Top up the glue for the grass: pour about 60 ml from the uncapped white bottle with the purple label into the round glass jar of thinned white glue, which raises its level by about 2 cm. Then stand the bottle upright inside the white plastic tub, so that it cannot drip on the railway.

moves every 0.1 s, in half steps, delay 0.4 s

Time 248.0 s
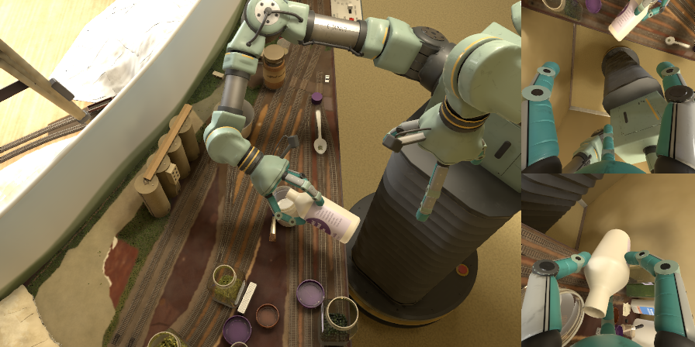C562 R520735358580538453472454416059t500464646i531517646m465520646e497680444 L563668343500600500431500572142t500582647i571459647m429459647e623633313

hold
hold
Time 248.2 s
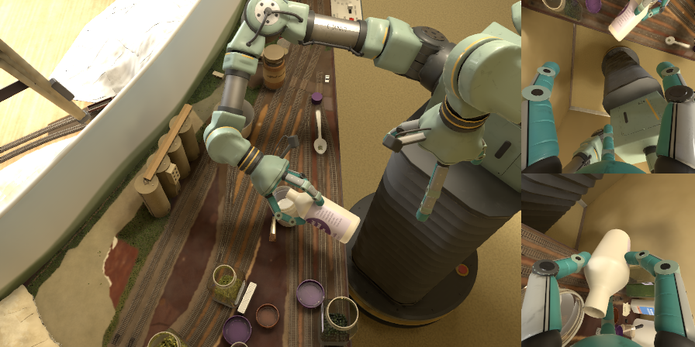C562 R520735358580538453472454416059t500464646i531517646m465520646e497680444 L563668343500600500431500572142t500582647i571459647m429459647e623633313

hold
hold
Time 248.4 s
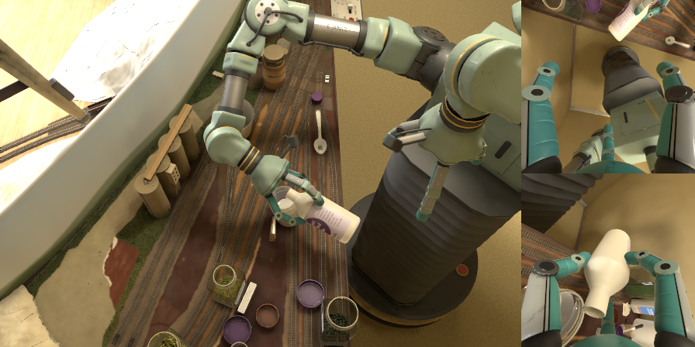C562 R520735358580538453472454416059t500464646i531517646m465520646e497680444 L563668343500600500431500572142t500582647i571459647m429459647e623633313

hold
hold
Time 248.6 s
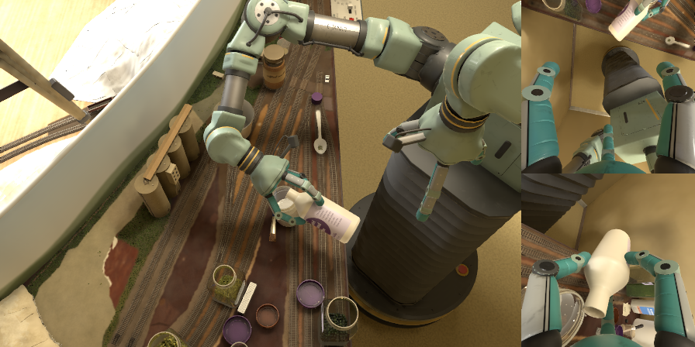C562 R520735358580538453472454416059t500464646i531517646m465520646e497680444 L563668343500600500431500572142t500582647i571459647m429459647e623633313

hold
hold
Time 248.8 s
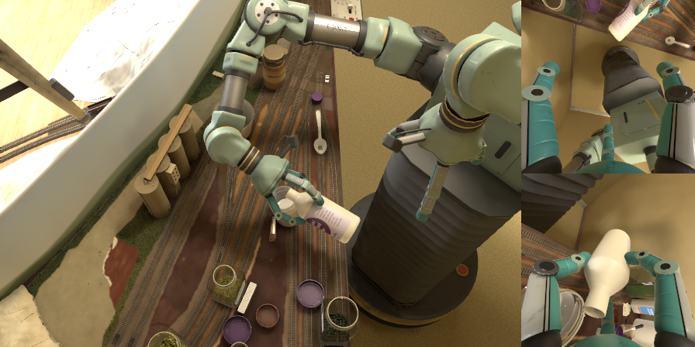C562 R520735358580538453472454416059t500464646i531517646m465520646e497680444 L563668343500600500431500572142t500582647i571459647m429459647e623633313

R504494501497500497500
R504494501496500492500e499504491
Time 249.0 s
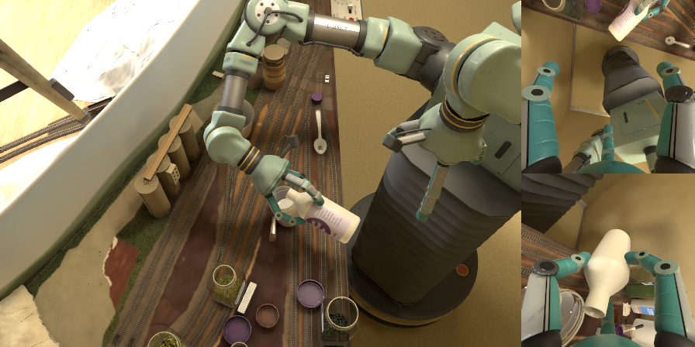C562 R520735358580538453472454416059t500464646i531517646m465520646e497680444 L563668343500600500431500572142t500582647i571459647m429459647e623633313

R504492501495500490500
R504492501495500490500
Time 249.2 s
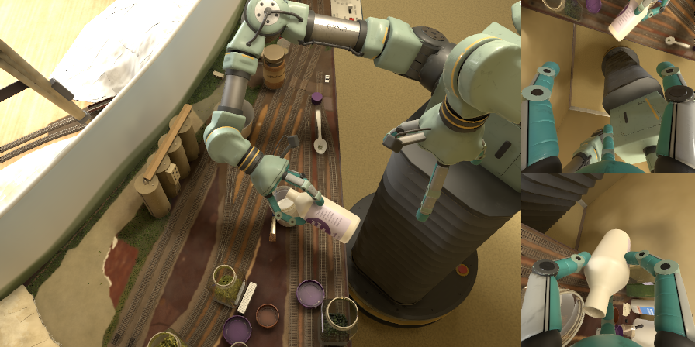C562 R520735358580538453472454416059t500464646i531517646m465520646e497680444 L563668343500600500431500572142t500582647i571459647m429459647e623633313

Re499502489
hold
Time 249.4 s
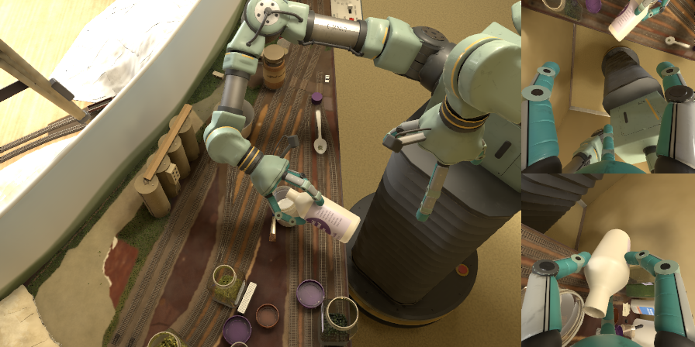C562 R520734358580536452471453416059t500464646i531517646m465520646e496681444 L563668343500600500431500572142t500582647i571459647m429459647e623633313

hold
hold
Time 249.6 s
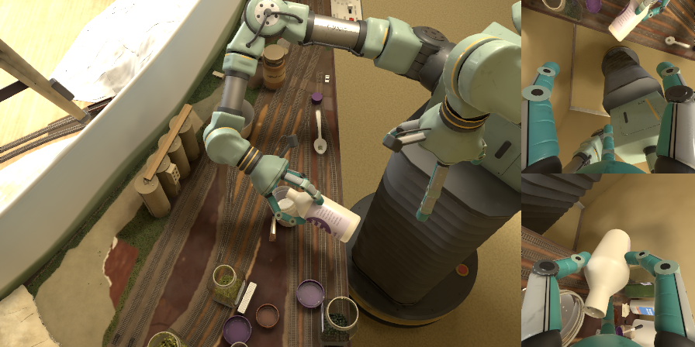C562 R520734358581533452470453417059t500464646i531517646m465520646e496681444 L563668343500600500431500572142t500582647i571459647m429459647e623633313

hold
hold
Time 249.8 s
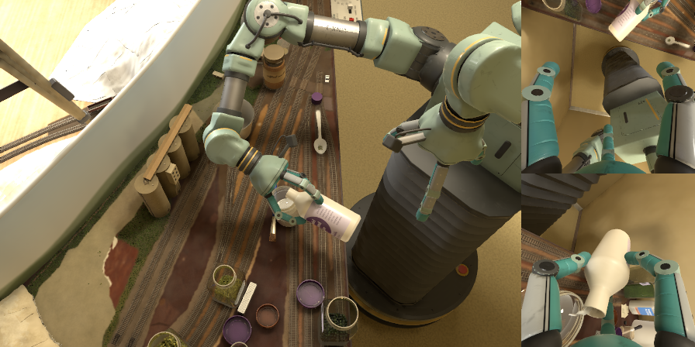C562 R520734358582532452470453417059t500464646i531517646m465520646e496681443 L563668343500600500431500572142t500582647i571459647m429459647e623633313

hold
hold
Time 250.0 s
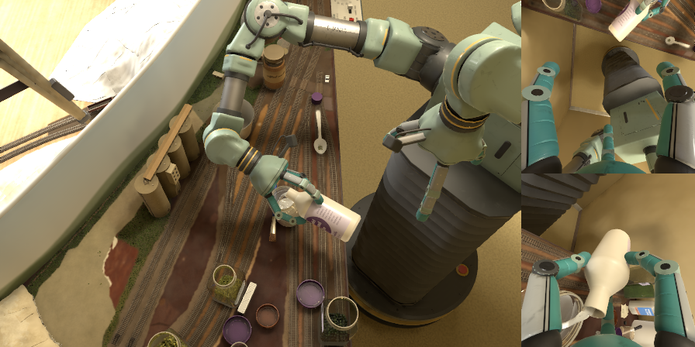C562 R520734358582532452470453417059t500464646i531517646m465520646e496681443 L563668343500600500431500572142t500582647i571459647m429459647e623633313

hold
hold
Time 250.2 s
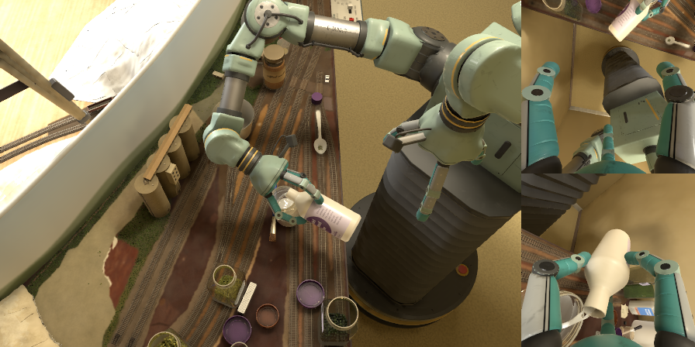C562 R520734358582532452470453417059t500464646i531517646m465520646e496681443 L563668343500600500431500572142t500582647i571459647m429459647e623633313

hold
hold
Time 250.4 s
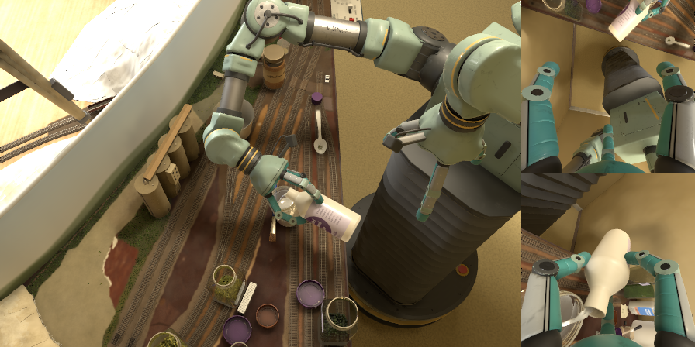C562 R520734358582532452470453417059t500464646i531517646m465520646e496681443 L563668343500600500431500572142t500582647i571459647m429459647e623633313

hold
hold
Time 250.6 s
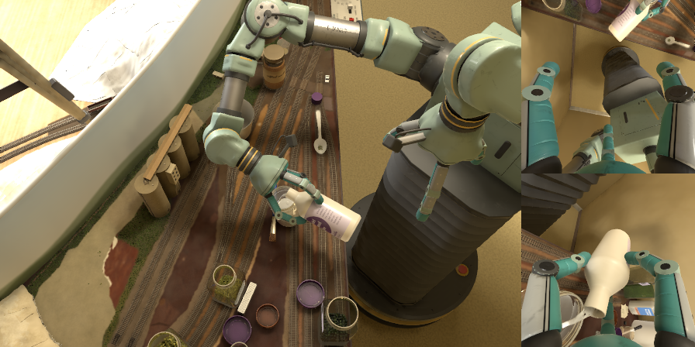C562 R520734358582532452470453417059t500464646i531517646m465520646e496681443 L563668343500600500431500572142t500582647i571459647m429459647e623633313

hold
hold
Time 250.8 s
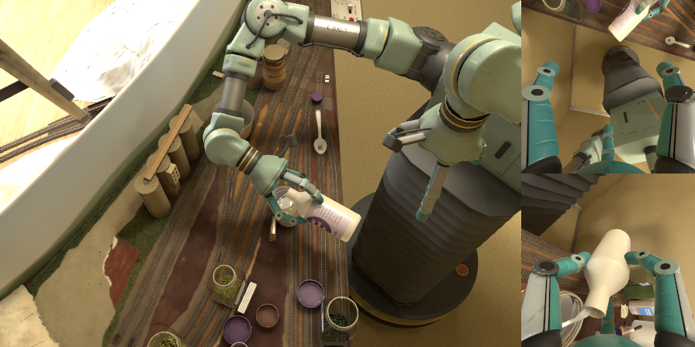C562 R520734358582532452470453417059t500464646i531517646m465520646e496681443 L563668343500600500431500572142t500582647i571459647m429459647e623633313

hold
hold
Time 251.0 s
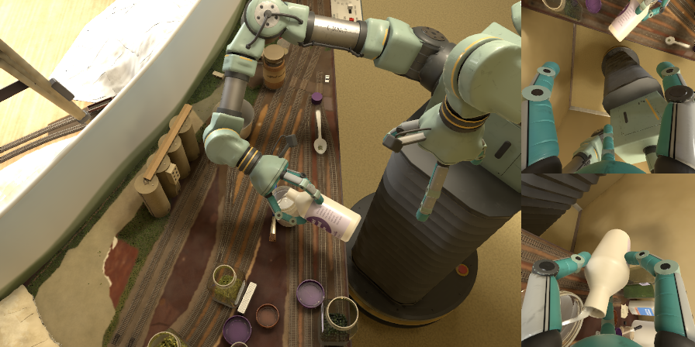C562 R520734358582532452470453417059t500464646i531517646m465520646e496681443 L563668343500600500431500572142t500582647i571459647m429459647e623633313

R503496499499500497500
R503496499497500495500e500500487
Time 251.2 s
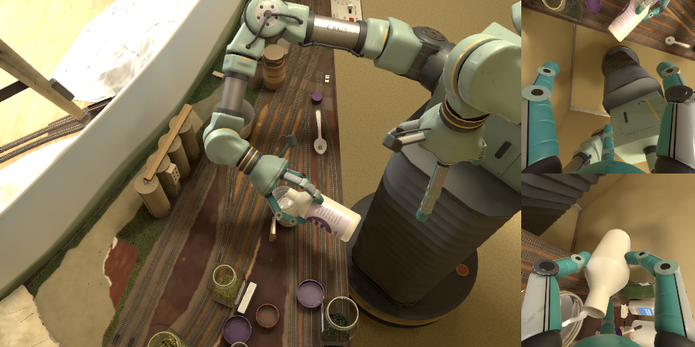C562 R520734358582532452470453417059t500464646i531517646m465520646e496681443 L563668343500600500431500572142t500582647i571459647m429459647e623633313

Re499502485
R502494501497500495500
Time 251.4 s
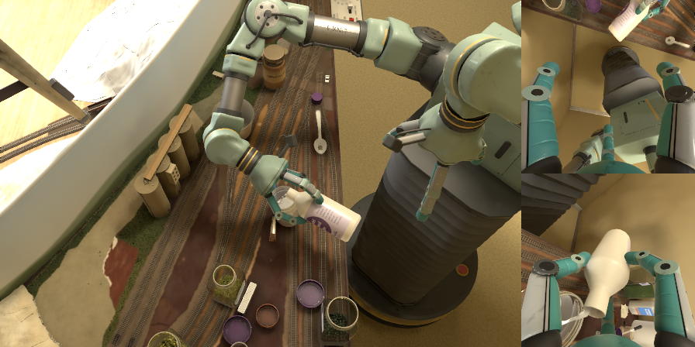C562 R520734358582532452470453417059t500464646i531517646m465520646e496681443 L563668343500600500431500572142t500582647i571459647m429459647e623633313

R502494501497500497500e499500489
hold
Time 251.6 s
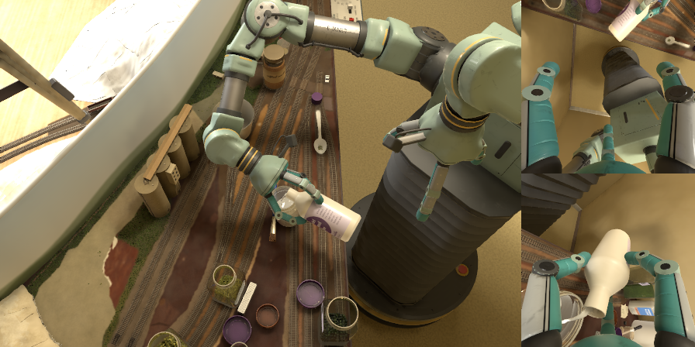C562 R520734358582531452469453418059t500464646i531517646m465520646e496681443 L563668343500600500431500572142t500582647i571459647m429459647e623633313

hold
hold
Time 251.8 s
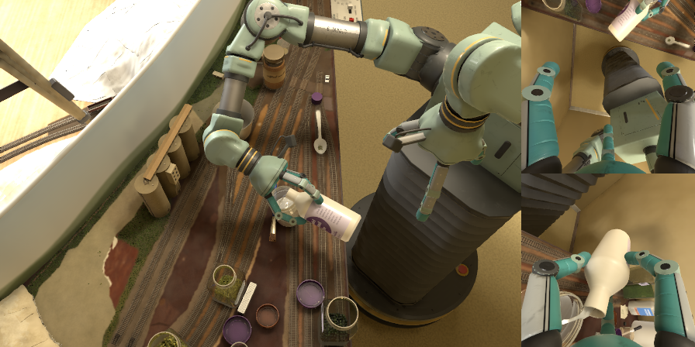C562 R519734358582529451468452418059t500464646i531517646m465520646e496680442 L563668343500600500431500572142t500582647i571459647m429459647e623633313

hold
hold
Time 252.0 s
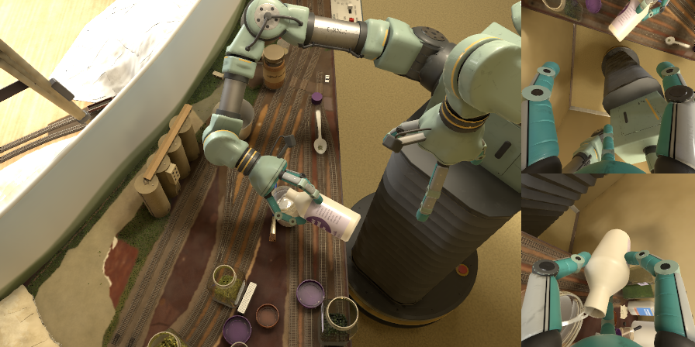C562 R519733358583528451468452418059t500464646i531517646m465520646e496680442 L563668343500600500431500572142t500582647i571459647m429459647e623633313

hold
hold
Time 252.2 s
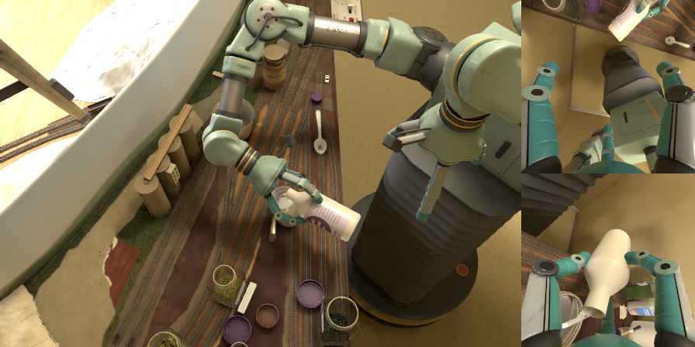C562 R519733358583528451468452418059t500464646i531517646m465520646e496680442 L563668343500600500431500572142t500582647i571459647m429459647e623633313

hold
hold
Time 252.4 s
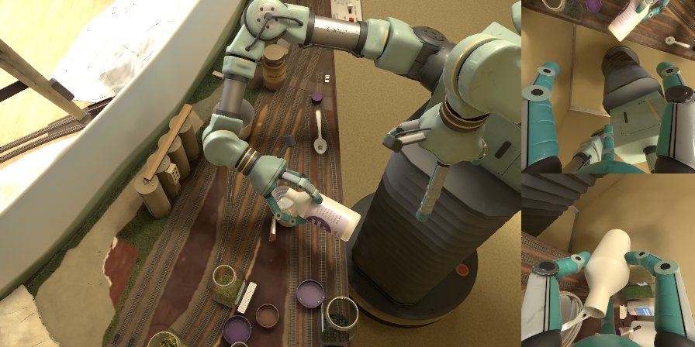C562 R519733358583528451468452418059t500464646i531517646m465520646e496680442 L563668343500600500431500572142t500582647i571459647m429459647e623633313

hold
hold
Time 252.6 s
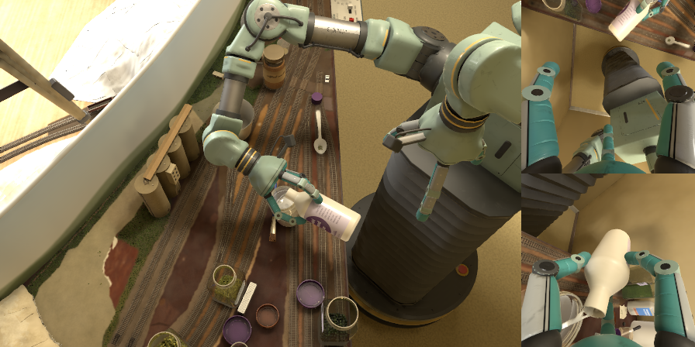C562 R519733358583528451468452418059t500464646i531517646m465520646e496680442 L563668343500600500431500572142t500582647i571459647m429459647e623633313

hold
hold
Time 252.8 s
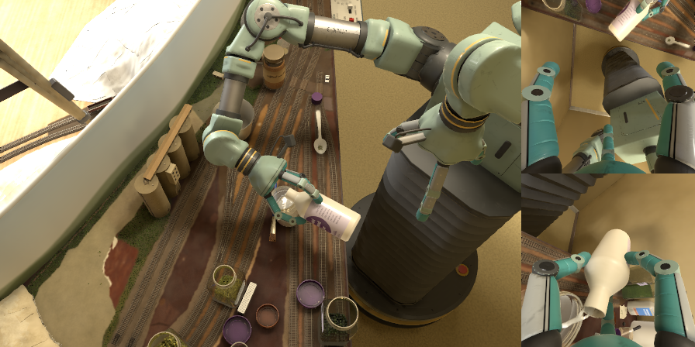C562 R519733358583528451468452418059t500464646i531517646m465520646e496680442 L563668343500600500431500572142t500582647i571459647m429459647e623633313

hold
R504496501499500497500
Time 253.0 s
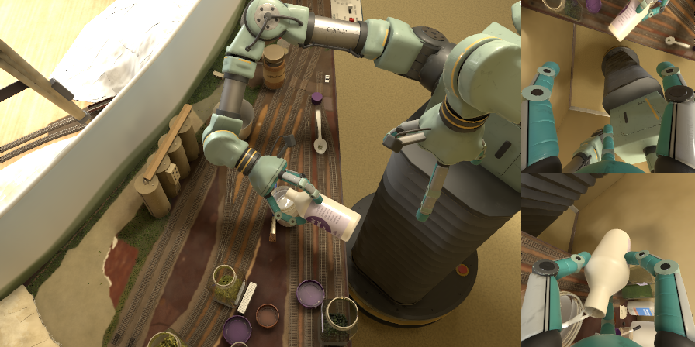C562 R519733358583528451468452418059t500464646i531517646m465520646e496680442 L563668343500600500431500572142t500582647i571459647m429459647e623633313

R504496501499500496500
R504494501497500495500
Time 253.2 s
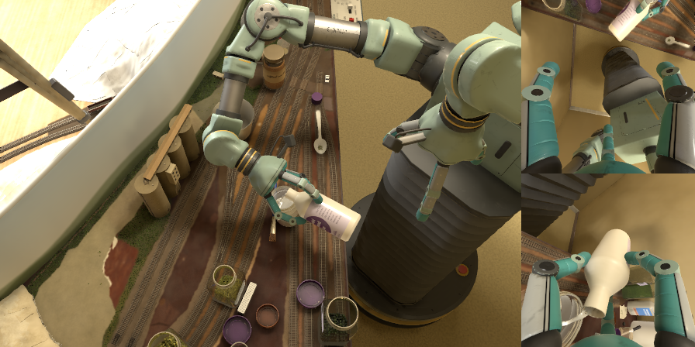C562 R519733358583528451468452418059t500464646i531517646m465520646e496680442 L563668343500600500431500572142t500582647i571459647m429459647e623633313

R504494501497500495500
hold
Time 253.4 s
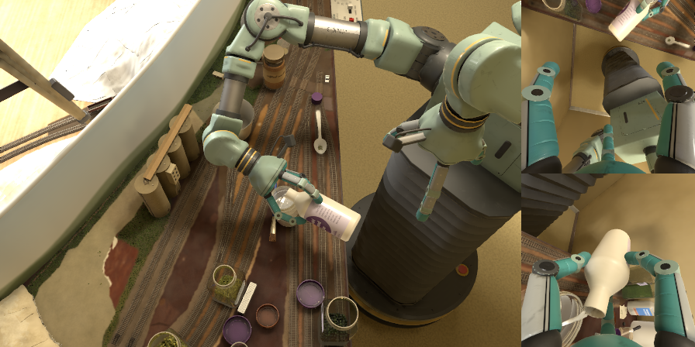C562 R519733358583528451468452418059t500464646i531517646m465520646e496680442 L563668343500600500431500572142t500582647i571459647m429459647e623633313

hold
hold
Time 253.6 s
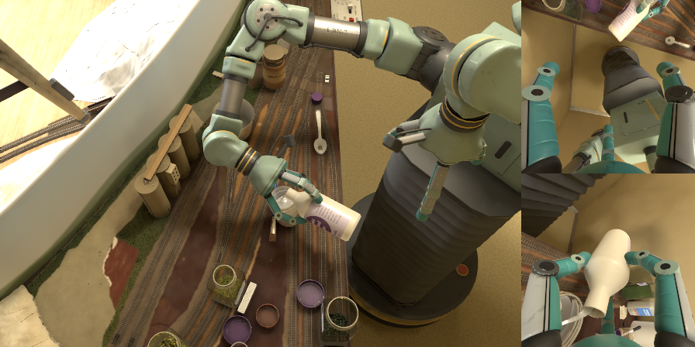C562 R519733358583527451468452418059t500464646i531517646m465520646e496681442 L563668343500600500431500572142t500582647i571459647m429459647e623633313

hold
hold
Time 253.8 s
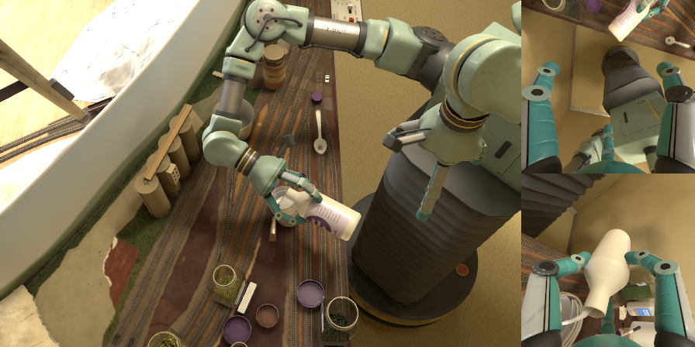C562 R519733358583526451467452419059t500464646i531517646m465520646e496681442 L563668343500600500431500572142t500582647i571459647m429459647e623633313

hold
hold
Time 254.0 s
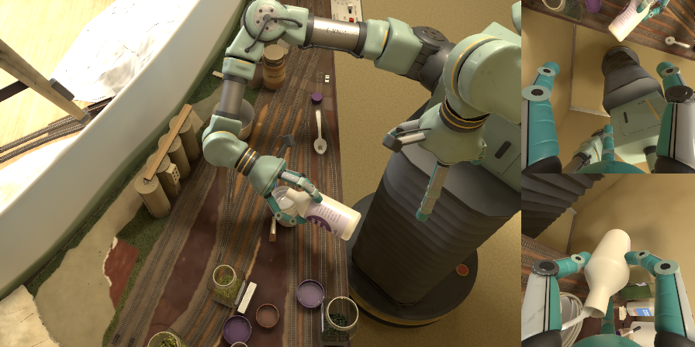C562 R519733358583525451467452419059t500464646i531517646m465520646e496681442 L563668343500600500431500572142t500582647i571459647m429459647e623633313

hold
R504498501501500503500
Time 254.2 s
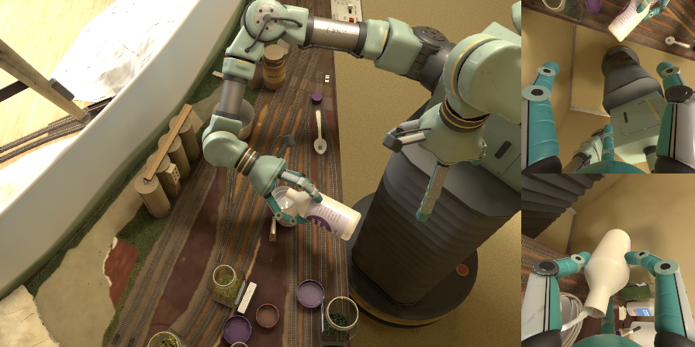C562 R519733358583525451467452419059t500464646i531517646m465520646e496681442 L563668343500600500431500572142t500582647i571459647m429459647e623633313

R504500499505500510500
R507502498511500518500
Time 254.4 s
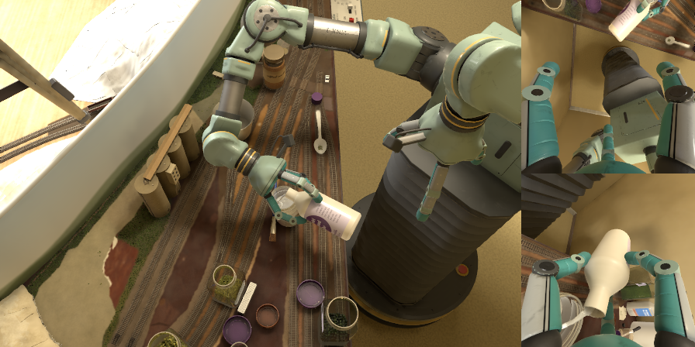C562 R519733358583525451467452419059t500464646i531517646m465520646e496681442 L563668343500600500431500572142t500582647i571459647m429459647e623633313

R507500498516500528500
R507486498520500536500
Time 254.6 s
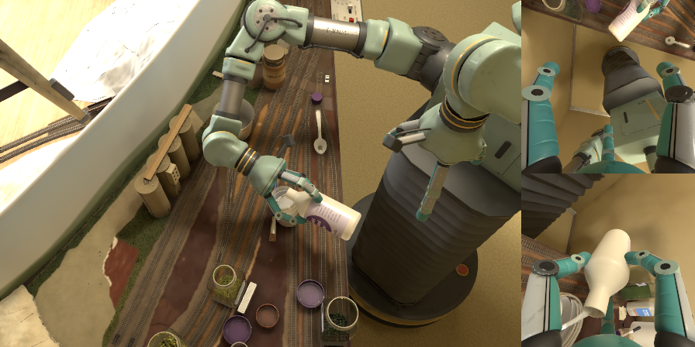C562 R519733358583526451467452419059t500464646i531517646m465520646e496681442 L563668343500600500431500572142t500582647i571459647m429459647e623633313

R506472500523500539500
R503464505525500541500
